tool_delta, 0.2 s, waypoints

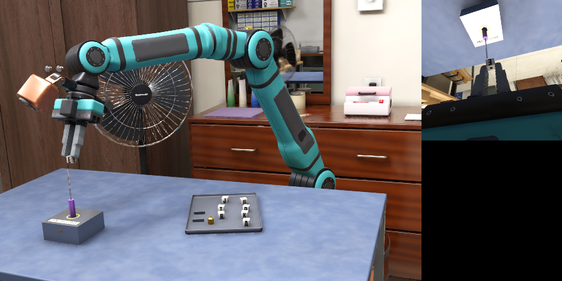R -336 269 1117, -17 90 -39, 91 0 -41, 15. Base. Camera 470, -1 22 97, 100 5 0

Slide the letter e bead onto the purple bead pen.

R496493511500499498485 B500500500
